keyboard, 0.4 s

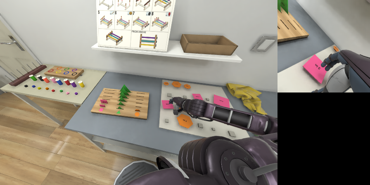R 213 490 330, -5 99 10, -10 -11 99, 55, tips 12 6 105, 20 73 105, 5 73 105, -8 33 56, -18 33 50. Base. Head -28 47. Camera 556, 0 73 68, 100 0 0

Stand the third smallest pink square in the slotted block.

> x1 B -35 -46 2.5
